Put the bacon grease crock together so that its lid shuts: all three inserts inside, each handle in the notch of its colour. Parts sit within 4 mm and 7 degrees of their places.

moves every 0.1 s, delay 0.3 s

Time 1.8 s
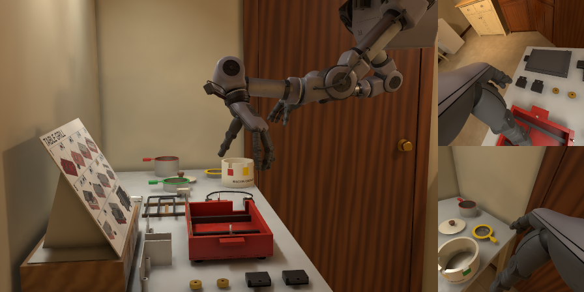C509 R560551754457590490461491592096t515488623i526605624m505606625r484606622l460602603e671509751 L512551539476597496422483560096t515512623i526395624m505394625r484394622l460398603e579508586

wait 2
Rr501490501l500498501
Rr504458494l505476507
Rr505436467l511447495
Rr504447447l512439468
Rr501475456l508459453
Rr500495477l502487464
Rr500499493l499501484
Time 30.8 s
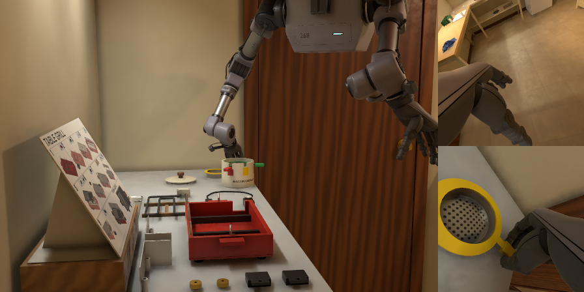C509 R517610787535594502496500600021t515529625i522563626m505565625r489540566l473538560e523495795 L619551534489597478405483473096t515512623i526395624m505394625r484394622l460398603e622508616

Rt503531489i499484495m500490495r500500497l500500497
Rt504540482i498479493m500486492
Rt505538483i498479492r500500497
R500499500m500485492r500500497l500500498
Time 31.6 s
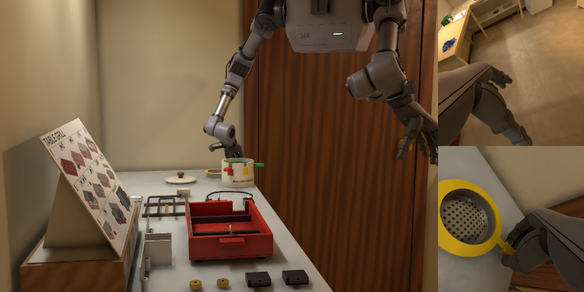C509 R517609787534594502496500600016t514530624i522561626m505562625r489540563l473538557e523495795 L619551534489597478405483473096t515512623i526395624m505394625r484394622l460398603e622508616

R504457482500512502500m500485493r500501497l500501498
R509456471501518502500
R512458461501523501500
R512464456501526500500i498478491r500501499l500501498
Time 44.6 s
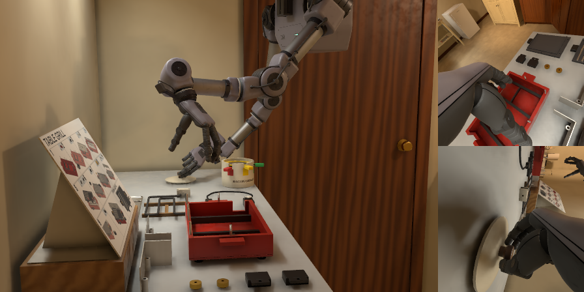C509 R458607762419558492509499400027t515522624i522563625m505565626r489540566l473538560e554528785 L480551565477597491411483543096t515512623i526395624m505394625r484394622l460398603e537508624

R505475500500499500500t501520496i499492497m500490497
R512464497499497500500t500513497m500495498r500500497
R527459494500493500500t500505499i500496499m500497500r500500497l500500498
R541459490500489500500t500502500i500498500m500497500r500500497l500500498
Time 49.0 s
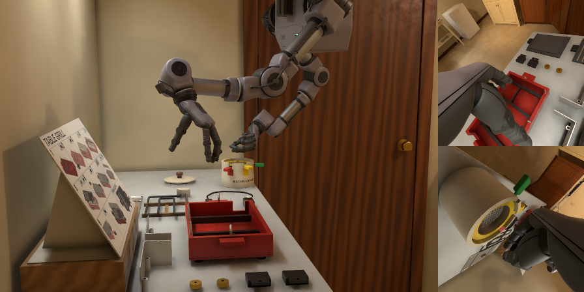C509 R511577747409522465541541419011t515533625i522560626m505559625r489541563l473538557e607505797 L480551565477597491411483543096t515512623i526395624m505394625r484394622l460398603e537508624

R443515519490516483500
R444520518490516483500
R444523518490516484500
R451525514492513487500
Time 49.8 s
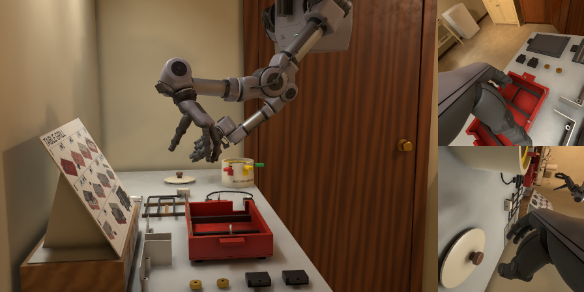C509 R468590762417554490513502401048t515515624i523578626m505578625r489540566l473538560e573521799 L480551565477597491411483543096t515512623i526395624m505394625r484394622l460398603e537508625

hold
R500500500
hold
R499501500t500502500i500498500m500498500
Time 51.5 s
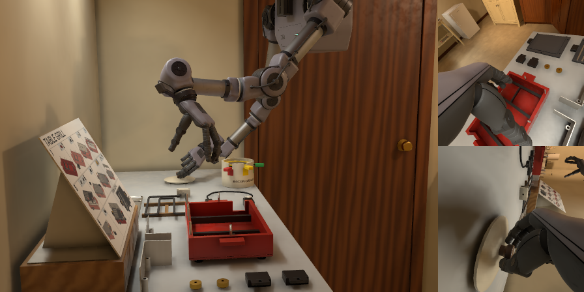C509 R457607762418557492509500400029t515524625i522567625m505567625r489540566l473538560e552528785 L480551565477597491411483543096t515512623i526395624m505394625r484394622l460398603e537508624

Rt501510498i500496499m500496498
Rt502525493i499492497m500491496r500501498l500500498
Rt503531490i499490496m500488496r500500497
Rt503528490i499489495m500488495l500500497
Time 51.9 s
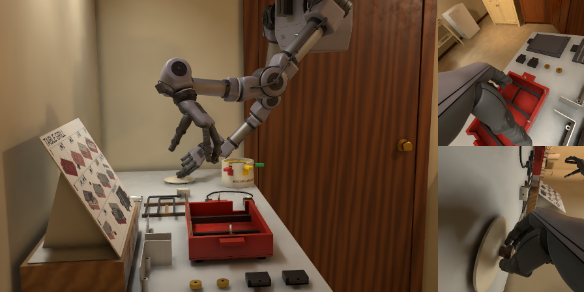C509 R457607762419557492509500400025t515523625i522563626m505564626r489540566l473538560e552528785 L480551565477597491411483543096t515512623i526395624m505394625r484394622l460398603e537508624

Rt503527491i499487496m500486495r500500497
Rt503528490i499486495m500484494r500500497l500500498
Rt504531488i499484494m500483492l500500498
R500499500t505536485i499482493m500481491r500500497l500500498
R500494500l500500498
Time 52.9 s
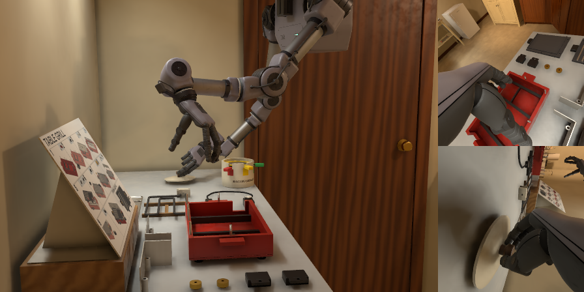C509 R457606762419558493509500400020t516528624i522562625m505564625r489540559l473538554e554527786 L480551565477597491411483543096t515512623i526395624m505394625r484394622l460398603e537508624

R552459489499485500500t503536484r500502499l500501499
R554462487499484501500
R557466485499483501500
R559474484499484500500
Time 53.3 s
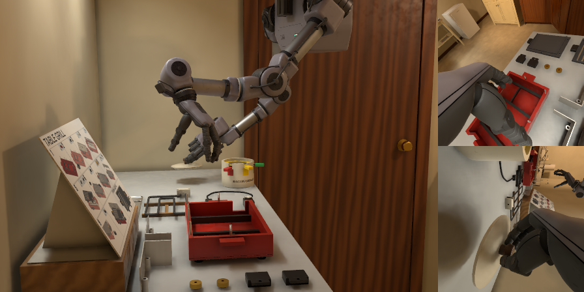C509 R467589760420558485518500402020t516528624i522562625m505564625r488542556l472539551e568521799 L480551565477597491411483543096t515512623i526395624m505394625r484394622l460398603e537508624

R561482483499485500500
R562489483499486500500
R557496484499487501500
R547503486500489501500
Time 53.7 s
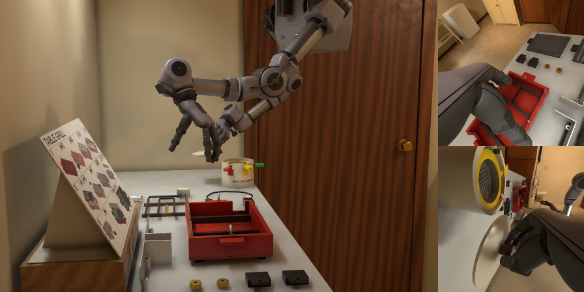C509 R491576754425558468540500408020t516528624i522562625m505564625r488543556l472540551e581509812 L480551565477597491411483543096t515512623i526395624m505394625r484394622l460398603e537508624

R531509490500493500500
R516512495t502535485
R505508499499498500500
hold
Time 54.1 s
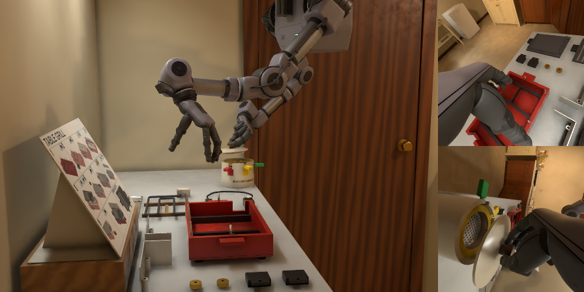C509 R512573748431558456554500416020t516528624i522562625m505564625r488543556l472540551e593502813 L480551565477597491411483543096t515512623i526395624m505394625r484394622l460398603e537508624

R499500501
hold
R500500500
R500504500502500503500
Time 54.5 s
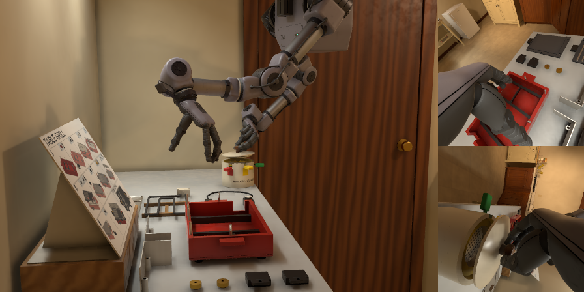C509 R519577746433557452558500419020t516528624i522562625m505564625r488543556l472540551e595503810 L480551565477597491411483543096t515512623i526395624m505394625r484394622l460398603e537508624

R500508500503500506500
R500509500502500505500
R500509500
R500508500
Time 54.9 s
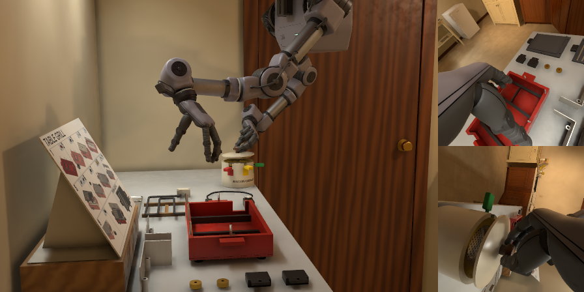C509 R519578746432556453558502419020t516528624i522562625m505564625r488543556l472540551e596504810 L480551565477597491411483543096t515512623i526395624m505394625r484394622l460398603e537508624

R500507500
R500507500
R500506500
hold
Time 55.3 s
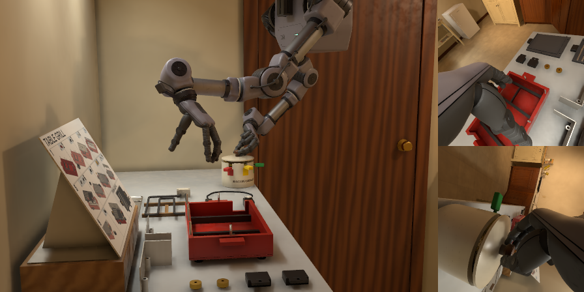C509 R519582746430555454558505419020t516528624i522562625m505564625r488543556l472540551e596506807 L480551565477597491411483543096t515512623i526395624m505394625r484394622l460398603e537508624

hold
hold
R500501500t501519494i499491497m500490496
Rt501500500i500500501m500499500
Rt500499500i500501500m500501500
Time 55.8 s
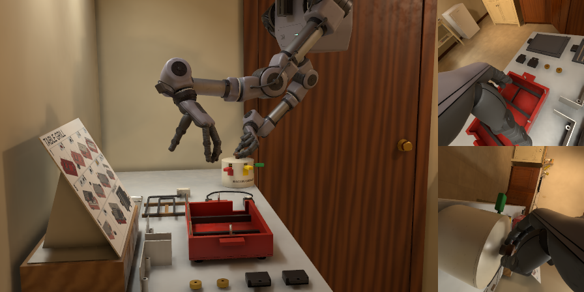C509 R519584746430555453558505419020t515528624i522562625m505565625r488543556l472540551e596507805 L480551565477597491411483543096t515512623i526395624m505394625r484394622l460398603e537508624

hold
Rt500501500i500501500m500501500
Rt500500499i500502500m500501500
Rt500496500i501506500m500505500
Rt500493500i501511500m500509500r500498504l500499504
Rt500493500i501515500r500497506
Rt500496500i501515500m500504500r500498507l500499504
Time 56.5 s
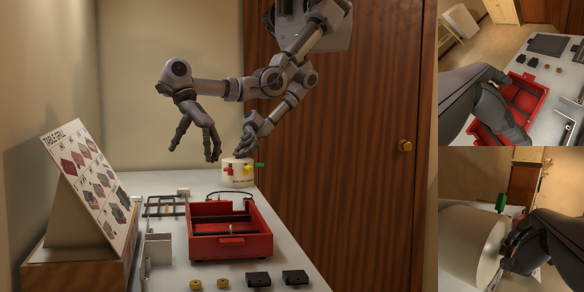C509 R519584745430555453558505419025t515525625i522563625m505567626r488543556l472540551e596507805 L480551565477597491411483543096t515512623i526395624m505394625r484394622l460398603e537508624

Rt500499500i501513501r500499506l500499504
Ri501510501r500499505l500499504
R501502500501500500500t500501500
Rl500499502
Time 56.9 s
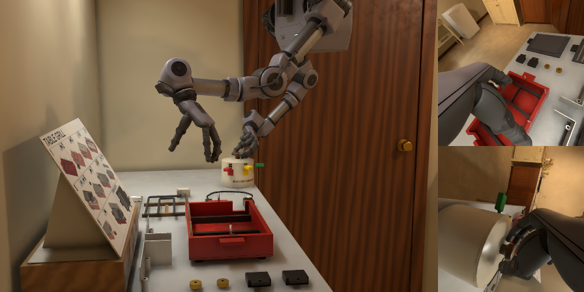C509 R518584746430555453558505419041t515518624i523573624m505575626r489541561l473539555e596507805 L480551565477597491411483543096t515512623i526395624m505394625r484394622l460398603e537508624

R501502500i501506501
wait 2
R503496501t500496500i501510501m500504500
R506489503t500492500i501514500m500507500
R511478506t500489500i501512499m500510499
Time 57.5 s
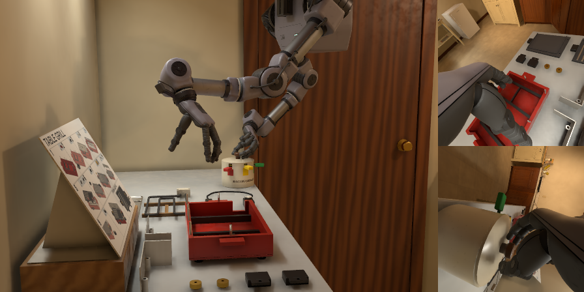C509 R518584746430555454558505419041t515519624i523576625m505575626r489540566l473537559e596507805 L480551565477597491411483543096t515512623i526395624m505394625r484394622l460398603e537508624

R513471508t500488500i501506500m500511500
R512474508i500501500m500508500
R508482505i500498500
R504490502i500498500
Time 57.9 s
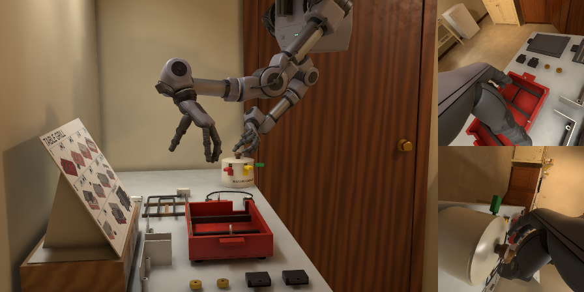C509 R521579747430555454558505419057t515513624i524589625m505581626r489540566l473537559e598503809 L480551565477597491411483543096t515512623i526395624m505394625r484394622l460398603e537508624

hold
hold
hold
hold
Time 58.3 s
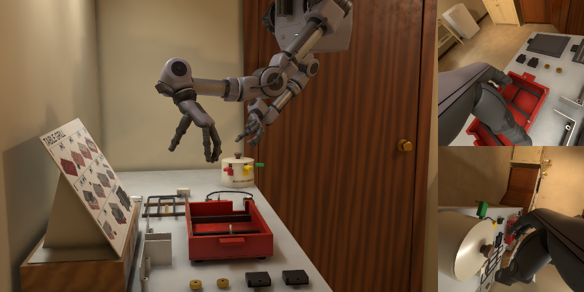C509 R524571749431555454558505419070t515505624i524590625m505589626r489540566l473537559e599494816 L480551565477597491411483543096t515512623i526395624m505394625r484394622l460398603e537508624

hold
hold
hold
hold
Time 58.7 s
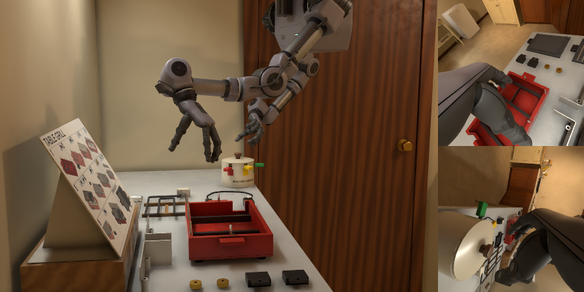C509 R524571749430555454558506419070t515504624i524589625m505589626r489540566l473537559e599494816 L480551565477597491411483543096t515512623i526395624m505394625r484394622l460398603e537508624

hold
hold
hold
hold
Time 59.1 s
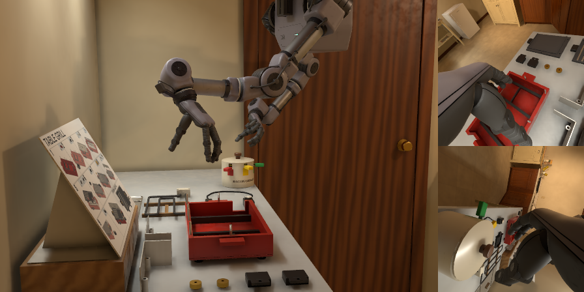C509 R524571749430555454558506419070t515504624i524589625m505589626r489540566l473537559e599494816 L480551565477597491411483543096t515512623i526395624m505394625r484394622l460398603e537508624

done
